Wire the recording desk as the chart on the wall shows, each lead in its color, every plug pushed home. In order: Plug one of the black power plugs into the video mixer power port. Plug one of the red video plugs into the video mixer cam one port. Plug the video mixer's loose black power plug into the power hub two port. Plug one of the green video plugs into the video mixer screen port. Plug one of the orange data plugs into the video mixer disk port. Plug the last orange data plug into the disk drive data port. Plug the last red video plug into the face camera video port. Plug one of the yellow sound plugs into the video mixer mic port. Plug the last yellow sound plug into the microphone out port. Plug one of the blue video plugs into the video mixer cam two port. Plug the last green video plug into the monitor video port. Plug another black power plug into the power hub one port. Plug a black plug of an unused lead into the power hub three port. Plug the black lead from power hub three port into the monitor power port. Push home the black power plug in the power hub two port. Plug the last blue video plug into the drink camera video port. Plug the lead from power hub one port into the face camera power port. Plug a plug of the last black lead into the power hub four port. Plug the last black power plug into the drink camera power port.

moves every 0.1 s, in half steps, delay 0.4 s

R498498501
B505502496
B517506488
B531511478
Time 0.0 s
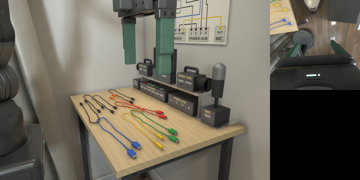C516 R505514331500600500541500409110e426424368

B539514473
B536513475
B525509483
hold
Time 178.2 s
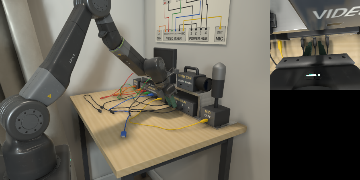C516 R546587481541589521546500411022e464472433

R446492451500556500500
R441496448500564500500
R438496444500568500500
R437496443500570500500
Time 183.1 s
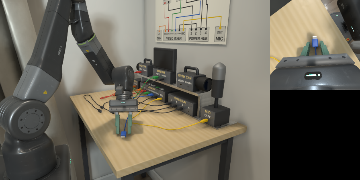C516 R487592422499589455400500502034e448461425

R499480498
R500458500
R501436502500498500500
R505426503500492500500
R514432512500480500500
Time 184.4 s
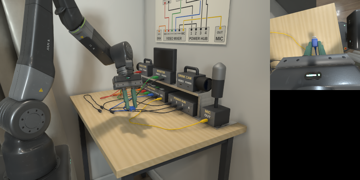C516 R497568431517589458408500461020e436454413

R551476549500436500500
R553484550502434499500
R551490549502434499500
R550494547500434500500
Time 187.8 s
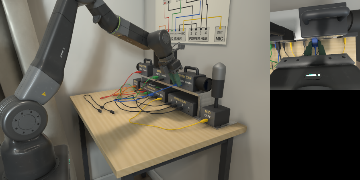C516 R549559476540590520545500411020e457464423

hold
hold
R502500499500500500511
hold
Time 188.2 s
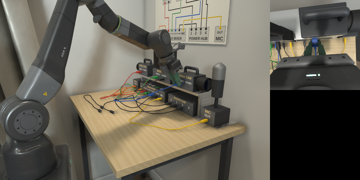C516 R549558476539590520545500411020e456463422

hold
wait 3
R491490495
R476478486
R457468481502502499495
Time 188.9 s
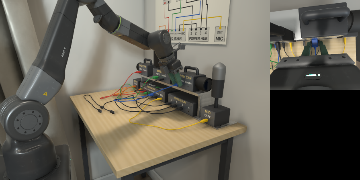C516 R550559476539590520545500411031e456463422

R440464479500508500500
R425474486500518500500
R409492495500534500500
R393506506500548500500
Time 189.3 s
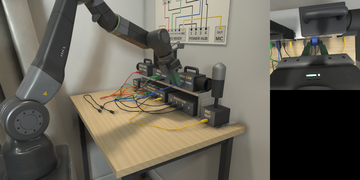C516 R548557475539590520545500411031e454462421

R378510510500558500500
R368510510500564500500
R367512509500564500500
R368518510501564502500
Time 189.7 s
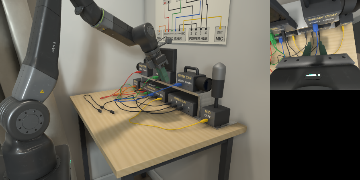C516 R532552472542590514532500405026e442456415

R369526515501566502500
R376542524500566503500
R388560533500562503500
R406570536498556501500
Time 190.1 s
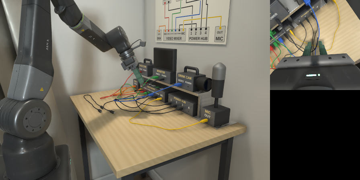C516 R504554474545589494487500401026e431454416

R425568534498548501500
R447558527501534502500
R467546516501522502500
R482532506501512502500
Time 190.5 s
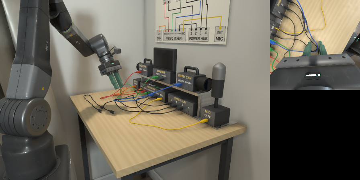C516 R477563479538589475443501418026e425457427

R494520502
R500508500
hold
R499500498
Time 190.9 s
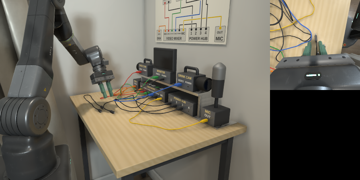C516 R465576485530589465423501436026e423464441

hold
hold
hold
R507516489
R514534482500498500500
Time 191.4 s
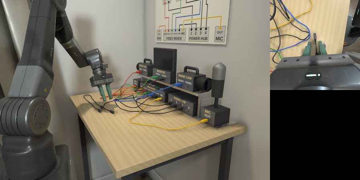C516 R464579486529589465422500438026e424465443

R517546476500496500500
R516548475500496500500
R514542479
R510530484
R505516491
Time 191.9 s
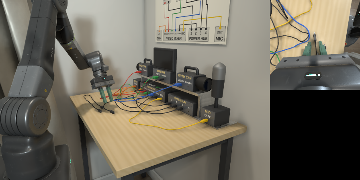C516 R466582484529589465422500437026e424466444

hold
R500502497
R502500499501500502474
hold
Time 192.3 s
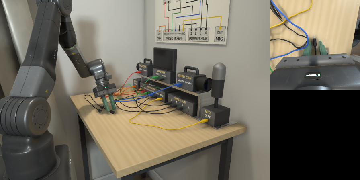C516 R469591480529589465423500436026e427468448

R499498498500500500500
hold
hold
hold
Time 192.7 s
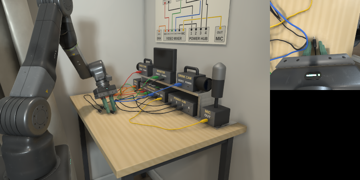C516 R469593479529589465423500436026e427469448

hold
hold
R500478497
R502456499
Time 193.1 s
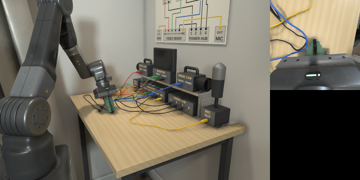C516 R469592479529589465423500436011e427469448

R502432503500498500500
R504422512500492500500
R512426531500480500500
R522438554500466500500
R532440579500452500500
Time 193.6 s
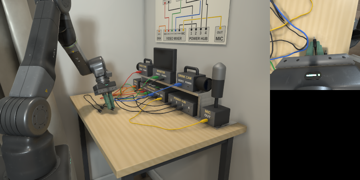C516 R469586479529589465423500436011e427467445

R540438599502442499500
R543442609502436499500
R544450610502434499500
R544464610502432499500
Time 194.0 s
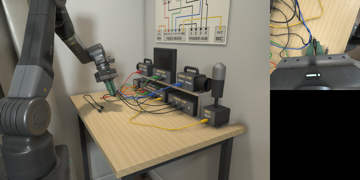C516 R473571489535589471437499422011e425462438

R545476612502432499500
R545488612502432499500
R543494609502436499500
R542498595502446499500
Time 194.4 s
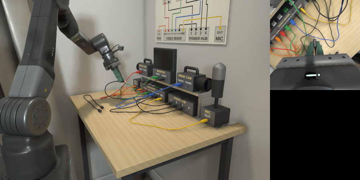C516 R482559513544589491481500402011e426464441

R541502577502456499500
R547504557503472500500
R552504540501488502500
R547504527
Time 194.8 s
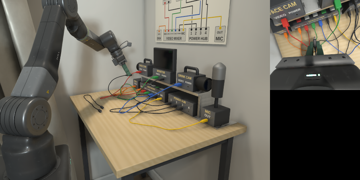C516 R491557537544589513529499404011e431471450

R538504519
R523502510
R512500503
hold
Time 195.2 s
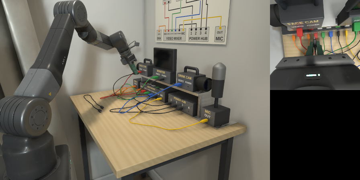C516 R502558549540589520545500411011e437479458

hold
R499498498
hold
hold
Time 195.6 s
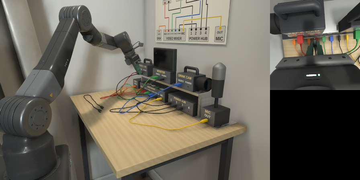C516 R506559551540589520545500411011e441483461

hold
hold
hold
R498496497
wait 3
R504496499500498503500
R508496501
R511498504500500503500
R511498504
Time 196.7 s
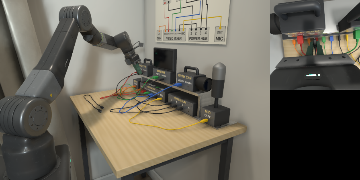C516 R506558552540589520545500411011e441483461

R515500506
R519500508502500496500
R523502510
R527504512503500495500
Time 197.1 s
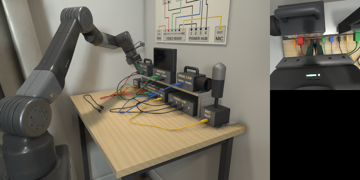C516 R508558552538590520546500411011e442484462

R523504510503500495500
R516504508
R507500502503498498500
R499498498501498502500
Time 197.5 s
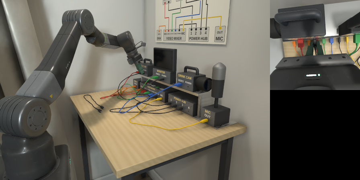C516 R510558553539590519545500411011e443487464

R498498497
hold
hold
R500498497500500500511
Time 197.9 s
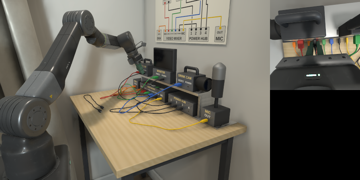C516 R510558553539590520545499411011e443487464

hold
hold
hold
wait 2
R489490493
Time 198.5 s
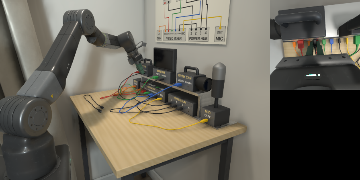C516 R510558553539590520546500411011e443486463

R476480486
R461468477500504500504
R448464470500508500500
R439470459500518500500
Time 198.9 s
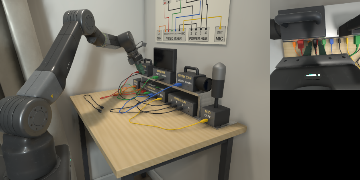C516 R510558553539590520546500411022e443486463

R435486447500536500500
R429500439500550500500
R421506430500560500500
R416514423499564498500
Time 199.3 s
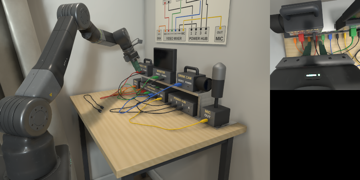C516 R503553549539590519543500410026e439480458

R415522422499566498500
R414534423500566500500
R414546423500568500500
R415556425497566500500
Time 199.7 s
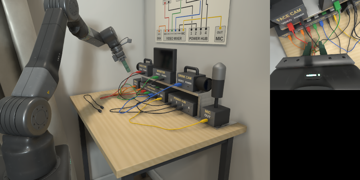C516 R487552536543590505510500400026e430472452

R419564426497562500500
R427562433498556501500
R440550443498548501500
R455540459500536500500
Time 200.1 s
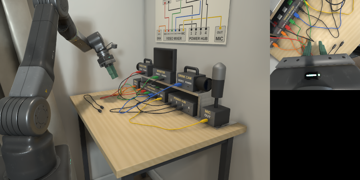C516 R469560520541590483461501408026e422469449

R473534475500522500500
R487524487500510503500
R496516495
hold
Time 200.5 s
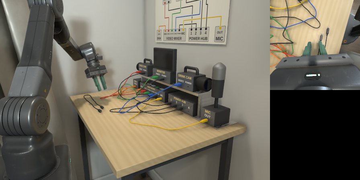C516 R453572506531589467427500432026e418470450

R500502500500500500500
hold
R500500497
hold
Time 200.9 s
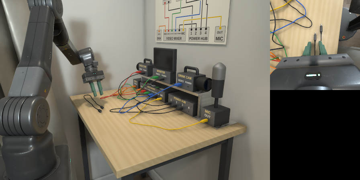C516 R449578502527589464420500440026e417471452

hold
hold
hold
hold
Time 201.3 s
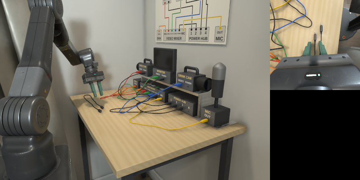C516 R449579502527589464420500440026e417471452

R500500500
hold
R502500499
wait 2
R505516491500504500500
R510534484500510500500
R514546479500514500500
R515548478500512500500
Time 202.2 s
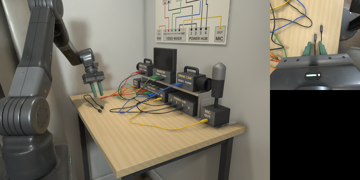C516 R450579503527589464420500440026e417471452

R514540479500508500500
R509528485502504499500
R504516489
R502506496
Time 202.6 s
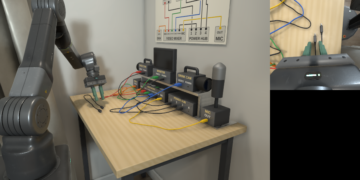C516 R451585500525589462417500445026e419473455

R502502499
R500500497500500500474
hold
hold
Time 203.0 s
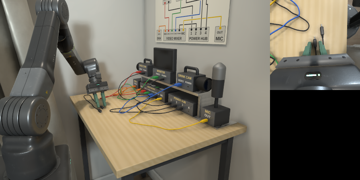C516 R454592497524589461414500448026e420475457

hold
hold
hold
hold
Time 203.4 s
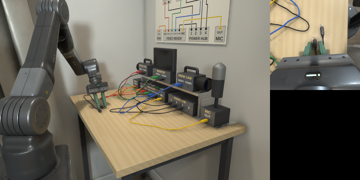C516 R454592497524589461414500448026e420475457

hold
R500478500
R500454500
R500426497
R500404497
R500388497
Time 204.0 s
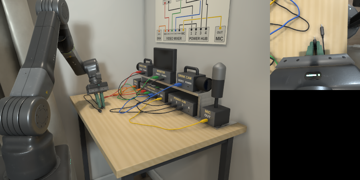C516 R454592497524589461414500448011e420475457

R505384496500498500500
R518398491500492500500
R535420483500484500500
R562450472500472497500
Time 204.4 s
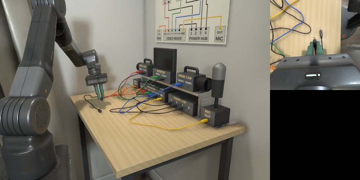C516 R454578497524589461414500448011e420469449

R589474460502460496500
R608490453503452495500
R618496450506448495500
R620500448505444496500
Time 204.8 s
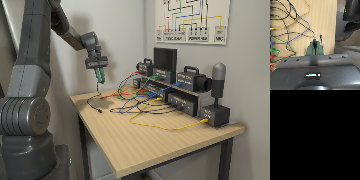C516 R458556495526589463418500443011e420462438

R619500447505444496500
R619500447506444495500
R620498448508444497500
R618498450506446498500
